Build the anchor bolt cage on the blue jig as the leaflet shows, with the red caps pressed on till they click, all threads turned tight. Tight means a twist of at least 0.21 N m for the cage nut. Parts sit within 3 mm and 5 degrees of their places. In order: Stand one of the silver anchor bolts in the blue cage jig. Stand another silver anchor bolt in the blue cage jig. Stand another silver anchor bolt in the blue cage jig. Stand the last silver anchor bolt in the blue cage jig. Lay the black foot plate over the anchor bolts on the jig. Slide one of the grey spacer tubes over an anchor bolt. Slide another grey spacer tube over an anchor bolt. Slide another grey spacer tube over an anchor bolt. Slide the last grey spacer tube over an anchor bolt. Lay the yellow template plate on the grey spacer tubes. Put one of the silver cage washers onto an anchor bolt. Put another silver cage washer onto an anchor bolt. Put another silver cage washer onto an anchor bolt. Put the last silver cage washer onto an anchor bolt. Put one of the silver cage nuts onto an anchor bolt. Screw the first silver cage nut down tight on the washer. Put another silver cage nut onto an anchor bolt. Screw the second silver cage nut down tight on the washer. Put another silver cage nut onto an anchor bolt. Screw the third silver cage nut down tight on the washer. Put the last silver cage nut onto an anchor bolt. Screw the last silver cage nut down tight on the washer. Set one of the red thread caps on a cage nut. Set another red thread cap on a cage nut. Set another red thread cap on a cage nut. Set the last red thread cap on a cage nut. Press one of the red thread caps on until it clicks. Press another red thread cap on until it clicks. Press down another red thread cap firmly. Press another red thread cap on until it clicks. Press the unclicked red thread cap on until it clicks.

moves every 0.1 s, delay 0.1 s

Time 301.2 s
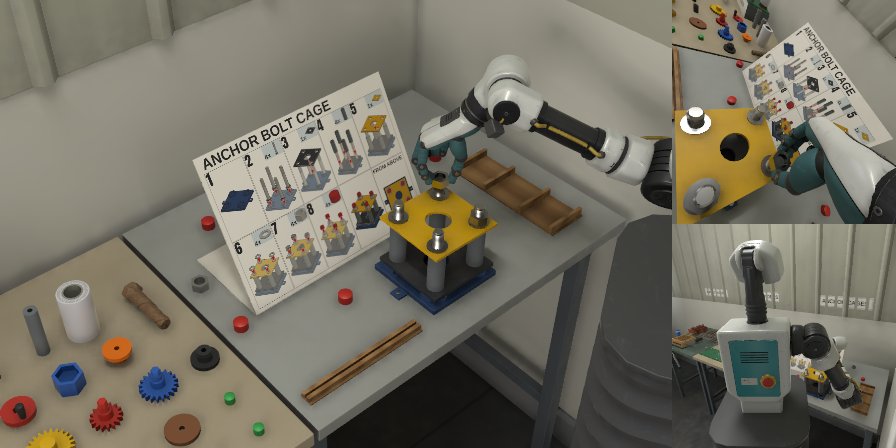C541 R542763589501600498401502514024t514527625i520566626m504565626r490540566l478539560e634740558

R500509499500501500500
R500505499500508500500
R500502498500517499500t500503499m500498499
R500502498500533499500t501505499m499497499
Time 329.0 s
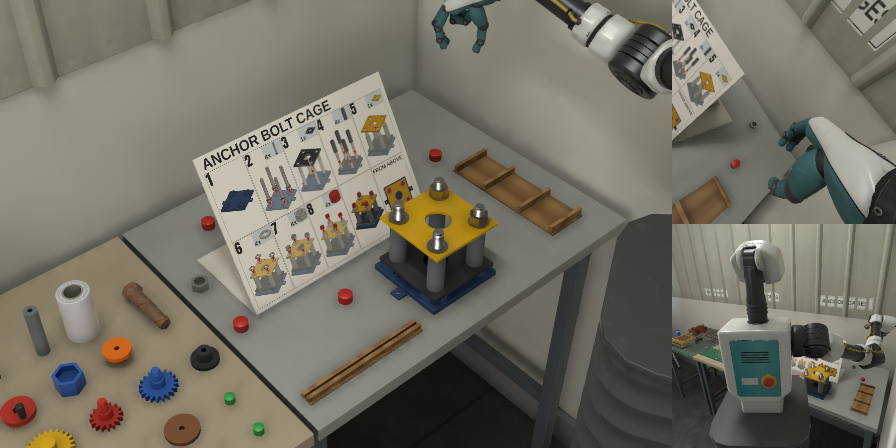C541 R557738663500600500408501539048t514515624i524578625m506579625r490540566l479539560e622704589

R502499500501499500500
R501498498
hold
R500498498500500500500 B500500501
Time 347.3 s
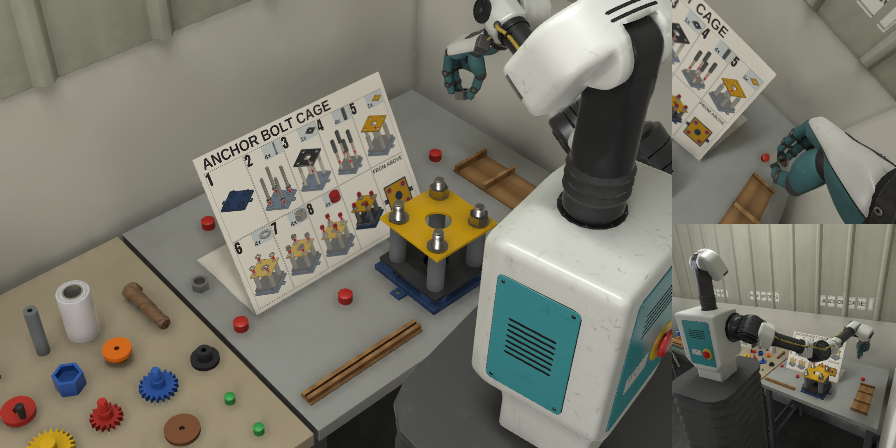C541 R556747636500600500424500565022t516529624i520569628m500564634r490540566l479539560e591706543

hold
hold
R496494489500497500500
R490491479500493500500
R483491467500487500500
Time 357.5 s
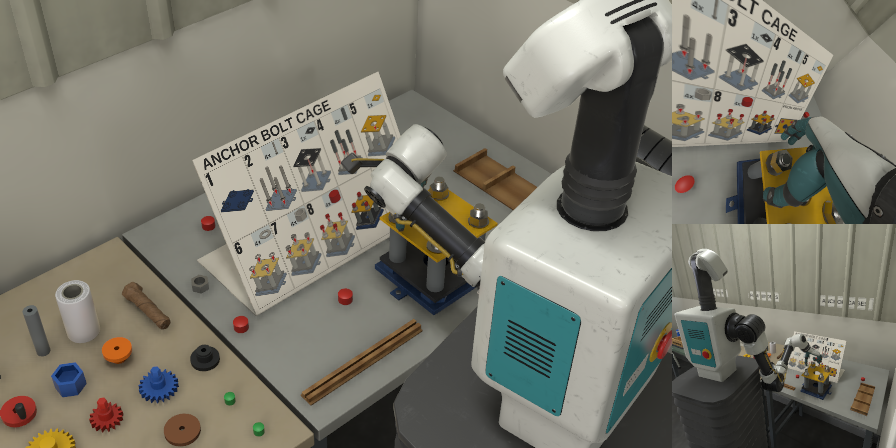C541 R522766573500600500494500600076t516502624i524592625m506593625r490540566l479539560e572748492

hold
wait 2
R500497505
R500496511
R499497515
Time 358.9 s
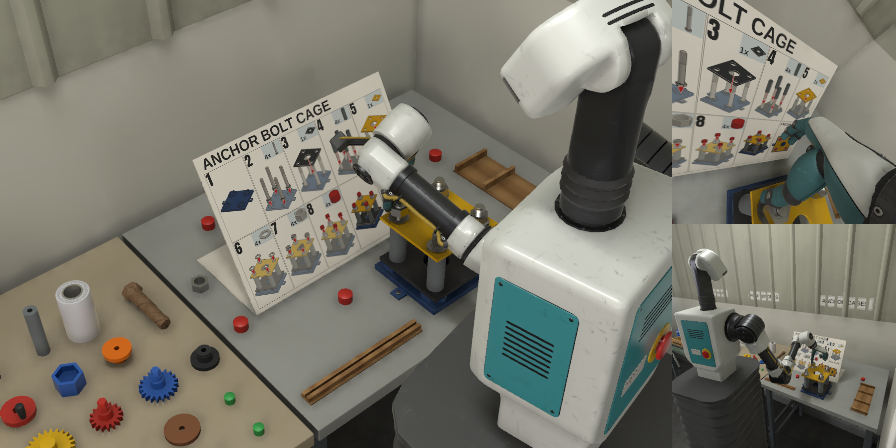C541 R519766589500600500494500600077t520500625i524592625m506593625r490540566l479539560e569742504

R524499493t493504500
R518499482t490499499
R509500475t491493499
R495500474t495489499
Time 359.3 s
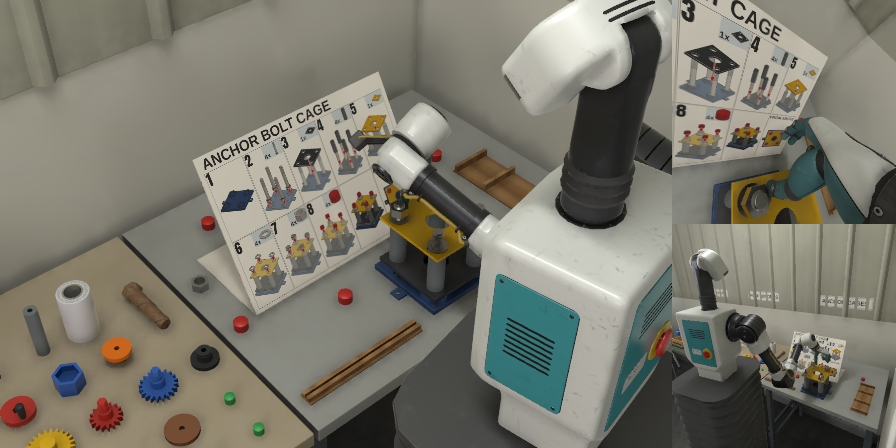C541 R525766587500600501494499600066t512512625i524592625m506593625r490540566l479539560e576744504

R484500480t500488499
R477500492t504491499
R477500504t507495500
R484500515t508499500
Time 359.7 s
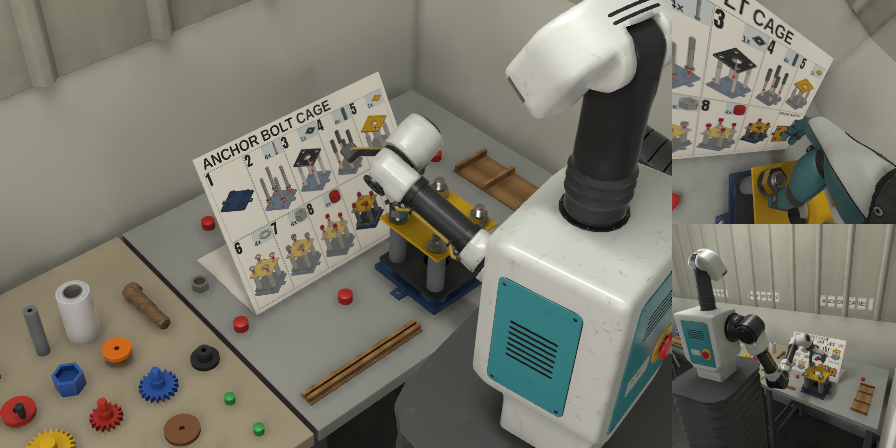C541 R520766581500600500493500600081t508497623i524592625m506593625r490540566l479539560e572745498

R493499521t508502501
R506499520t505505501
R516499515t501506501
R522499504t497508501
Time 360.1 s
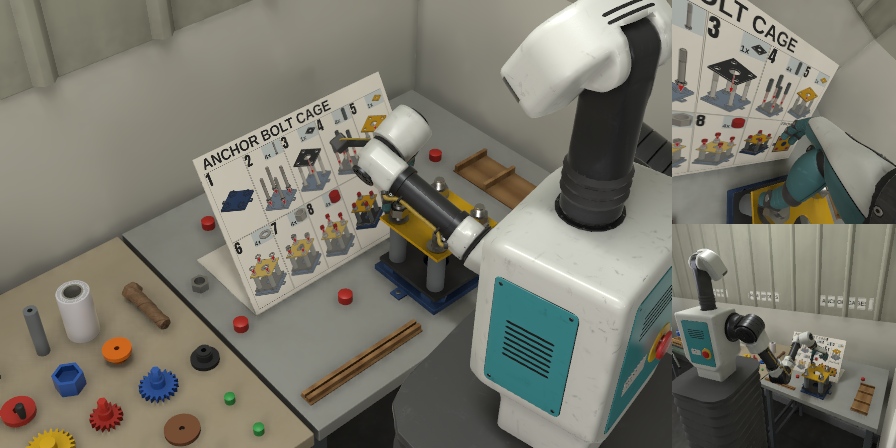C541 R519767589500600500494500600081t522497624i524592625m506593625r490540566l479539560e569742504

R524499493t493506500
R519499482t491503500
R511500476t488495499
R497502474t488487499
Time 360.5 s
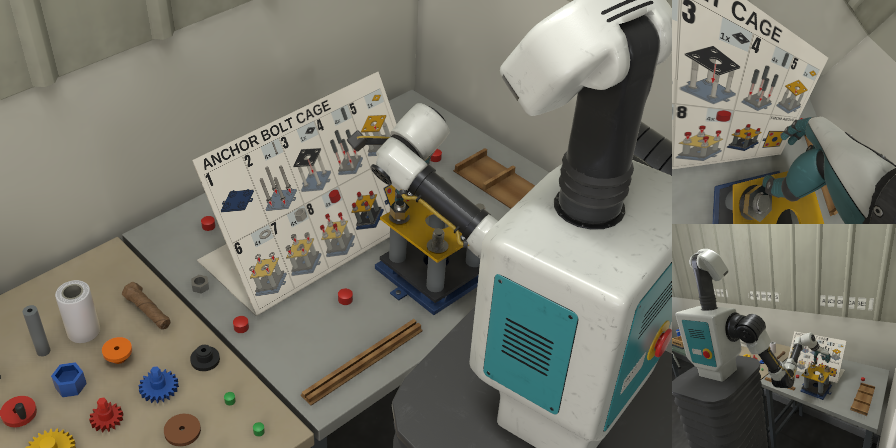C541 R525766587500600501495499600061t520516624i524592625m506593625r490540566l479539560e575744504

R485502477t493481499
R476501489t500482499
R476499502t506489500
R483500514t508496500
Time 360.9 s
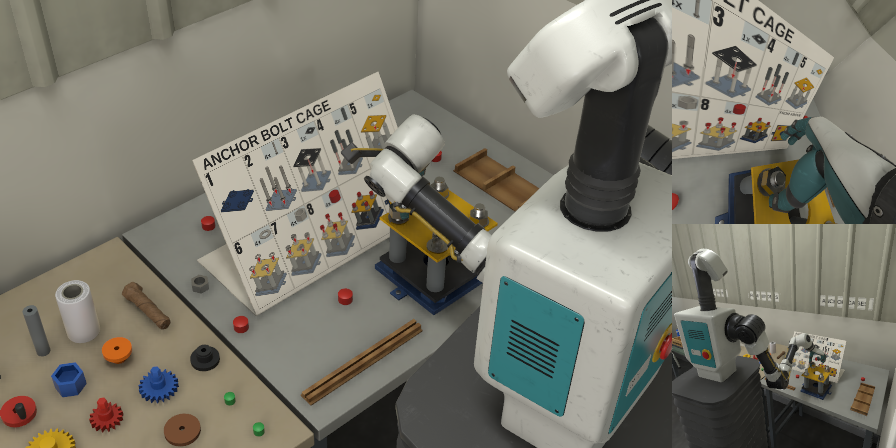C541 R519767581500600501493500600082t509495623i524592625m506593625r490540566l479539560e569745498

R494500521t506500501
R507500521t504505501
R517498515t500508501
R522498503t497508501
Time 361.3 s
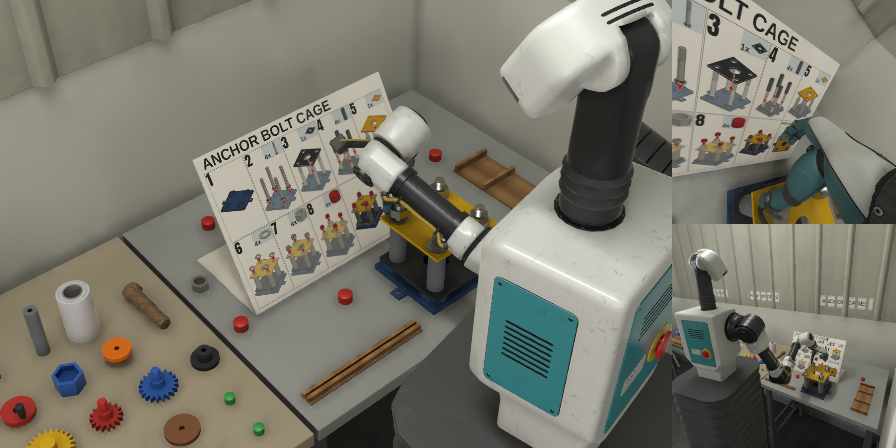C541 R519767589500600500494500600081t522496624i524592625m506593625r490540566l479539560e569742504

R523499492t493507501
R519500482t489502500
R510501476t487495499
R497502474t489487499
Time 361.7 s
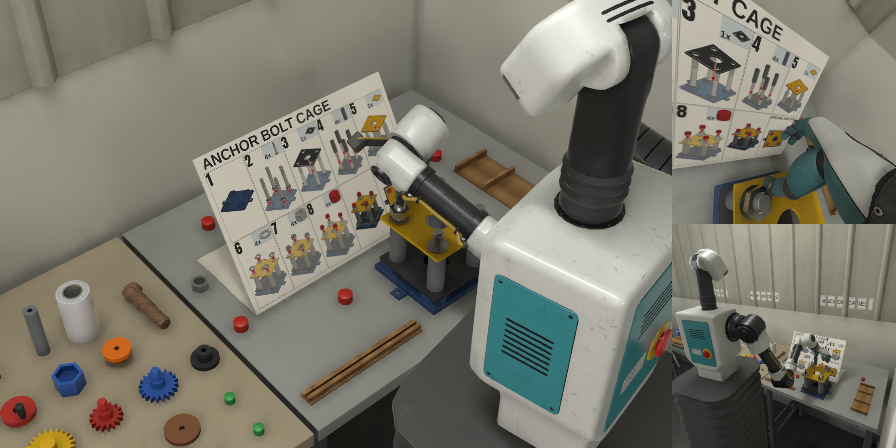C541 R525767587500600501495499600062t517515625i524592625m506593625r490540566l479539560e575744504

R486501477t496483499
R485499484t502486499
R491499490t506491499
Rt506498500
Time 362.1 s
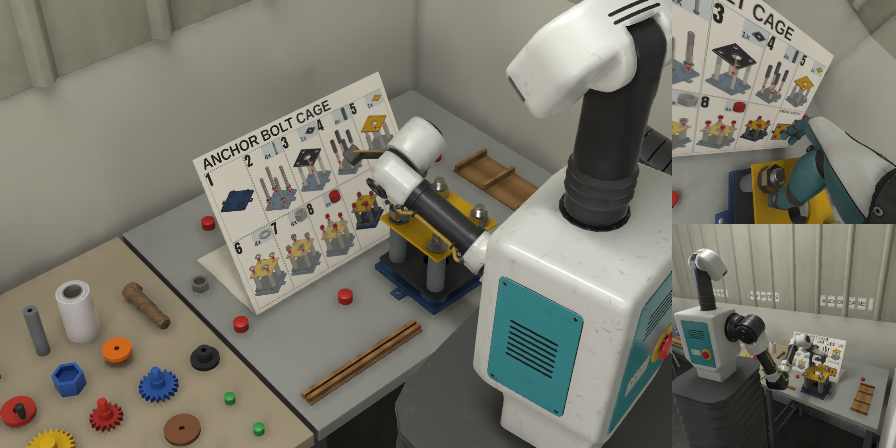C541 R522767579500600501493499600080t509498624i524592625m506593625r490540566l479539560e573746497

Rt504503501
R501498499t503505501
hold
hold
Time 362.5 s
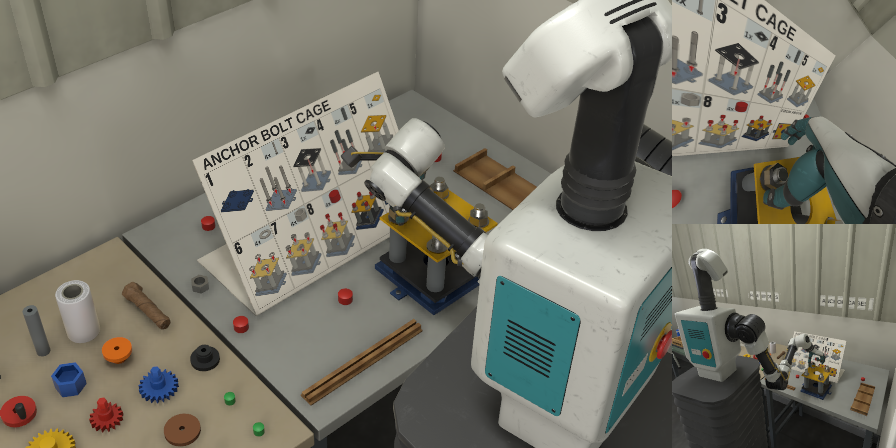C541 R522767579500600500494500600077t514500624i524592625m506593625r490540566l479539560e573746497

hold
R492498504
R485498511
R486498518
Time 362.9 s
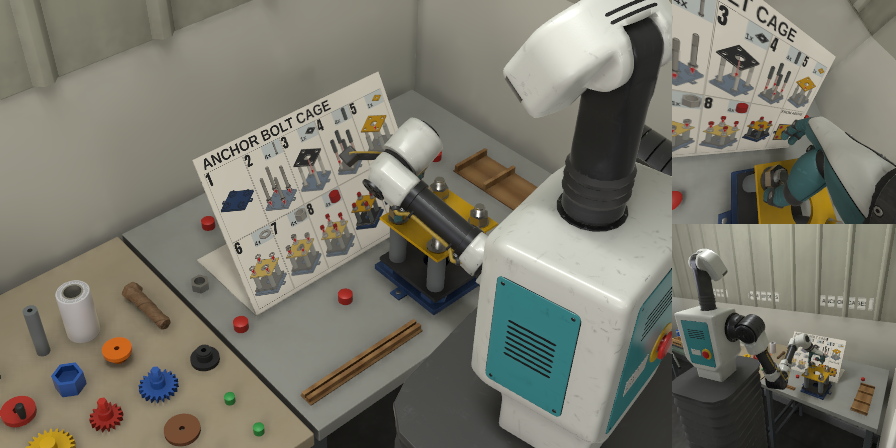C541 R519767581500600500494500600079t514498624i524592625m506593625r490540566l479539560e570745498

R493499522t501503501
R506499521t500505501
R516499516t498507501
R523499505t496507501
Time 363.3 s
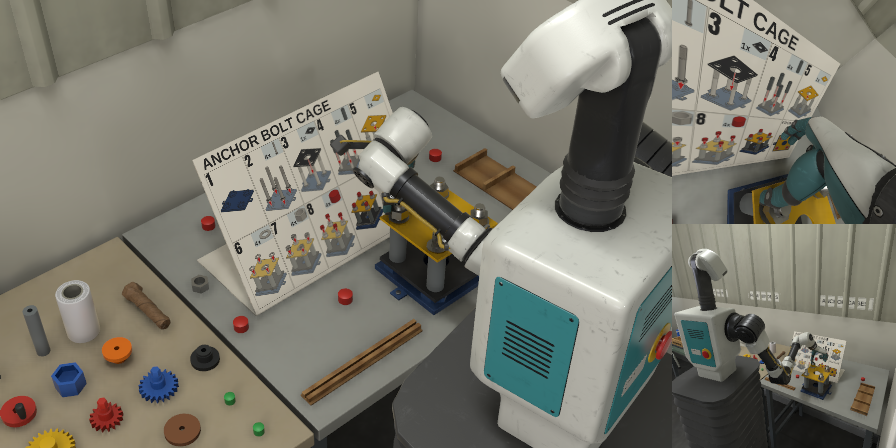C541 R518767588500600500494500600079t520498624i524592625m506593625r490540566l479539560e568743503

R524499493t492505500
R519499482t490500499
R509500475t490494499
R495500475t495489499
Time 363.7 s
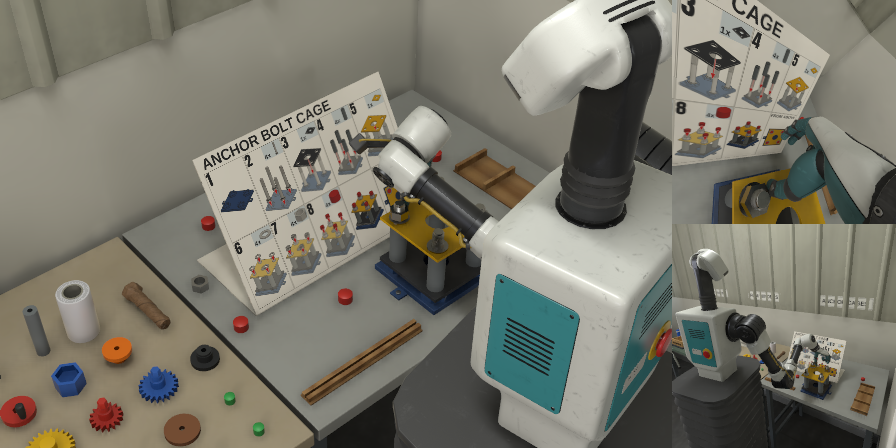C541 R526767586500600501494499600066t513512625i524592625m506593625r490540566l479539560e576744503

R484500480t500488499
R477499492t504490499
R477500504t506494500
R484500515t507499500
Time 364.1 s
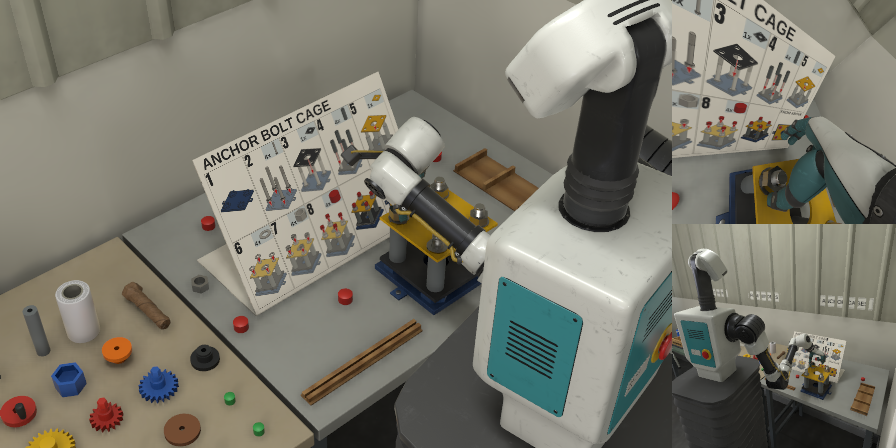C541 R519768581500600501493500600081t511497623i524592625m506593625r490540566l479539560e570745498

R494500520t505502501
R507499520t503504501
R516498515t500506501
R523498505t497508501
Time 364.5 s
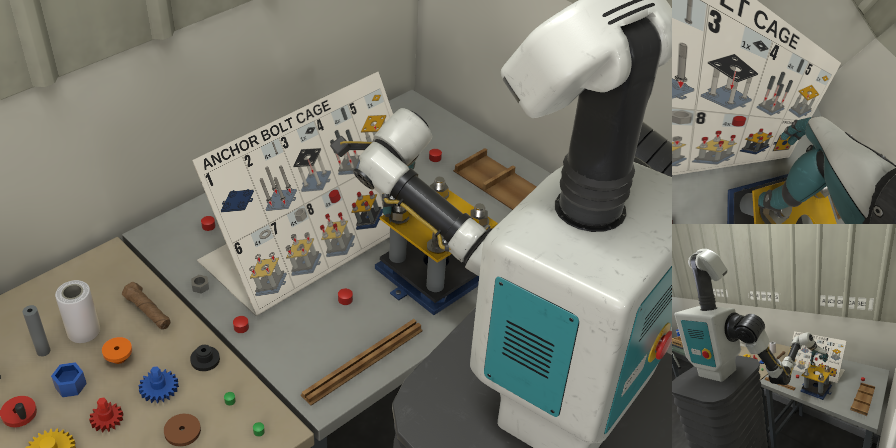C541 R518768588500600500494500600083t521495624i524592625m506593625r490540566l479539560e568743502

R524499494t492507501
R519500483t490503500
R510501475t487495499
R497502473t488489498
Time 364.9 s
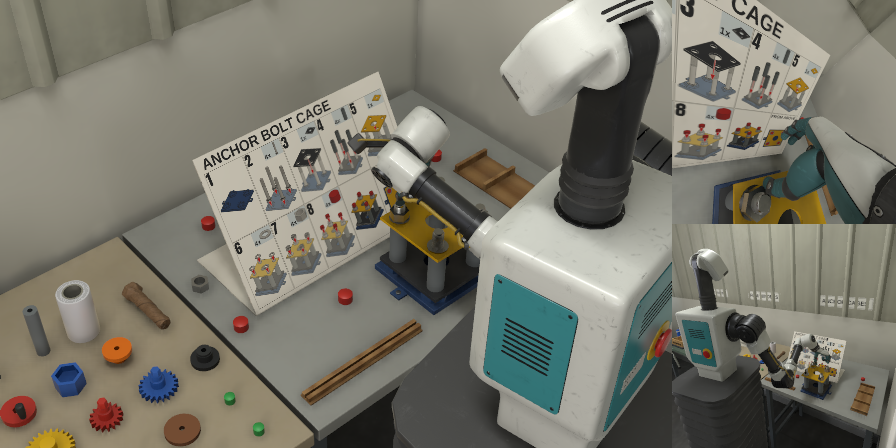C541 R526767586500600501494499600062t515515625i524592625m506593625r490540566l479539560e577745502

R485501477t494484499
R477499490t500486499
R476499503t505491500
R483500515t507496500
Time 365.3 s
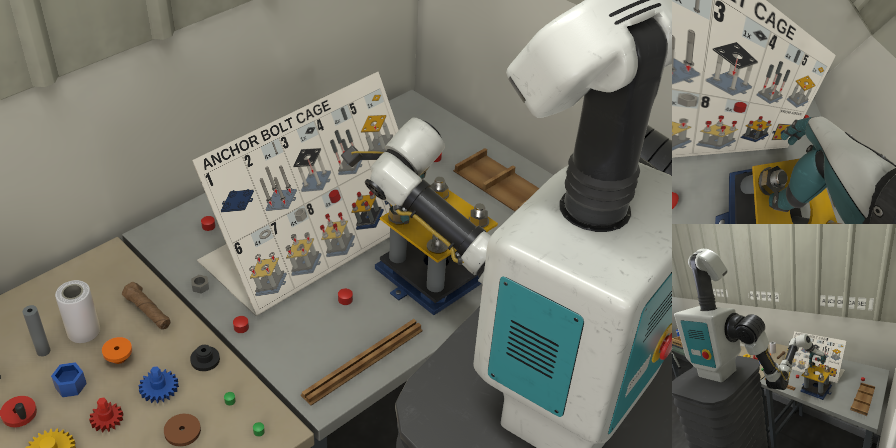C541 R519768581500600501493499600081t509496623i524592625m506593625r490540566l479539560e570745498

R494500521t506500501
R507499520t504504501
R517499515t501507501
R522499504t497509501
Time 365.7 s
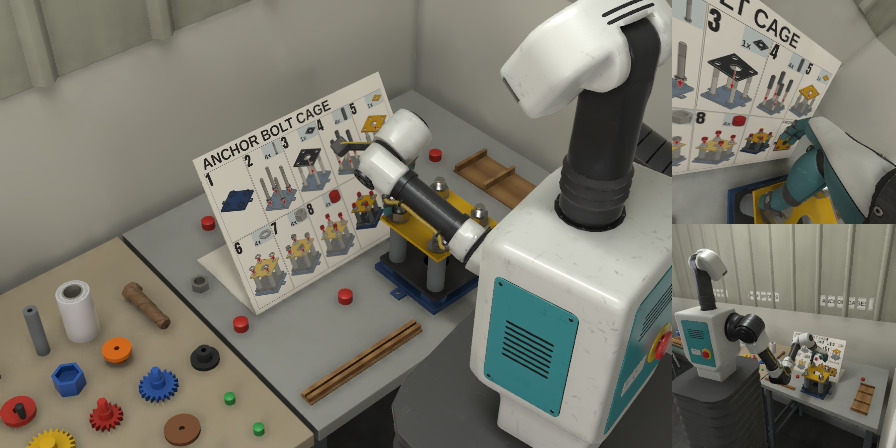C541 R519768588500600500494500600083t523494624i524592625m506593625r490540566l479539560e570743504

R524499494t492508501
R520499483t490504500
R512500476t487496500
R499502473t484489499
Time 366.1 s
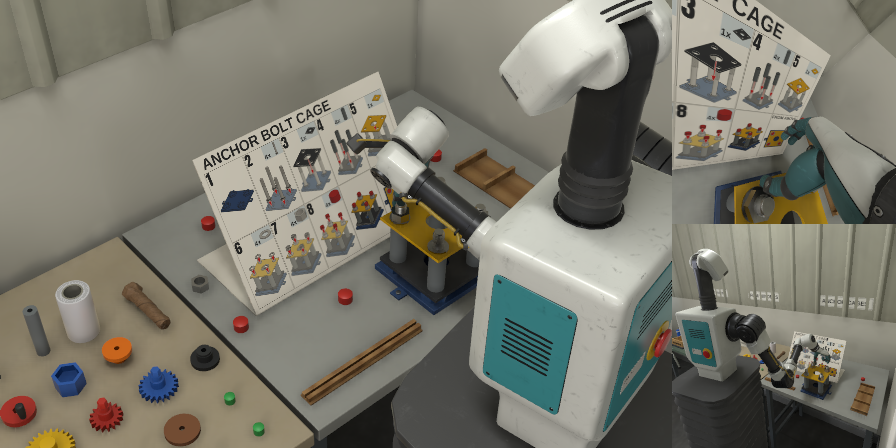C541 R524767587499600501495499600062t526516625i524592625m506593625r490540566l479539560e575744503

R490504474t482480498
R490506478t484471498
R495507481t489462497
Rt496456497
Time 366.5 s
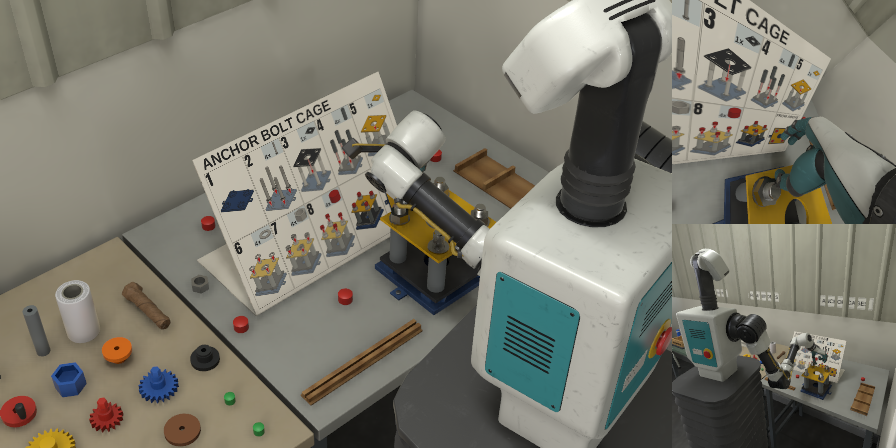C541 R522766583500600501494499600048t508530623i524592625m506593625r490540566l479539560e573745499

Rt498449495
Rt501447494
Rt504447493
Rt508449493
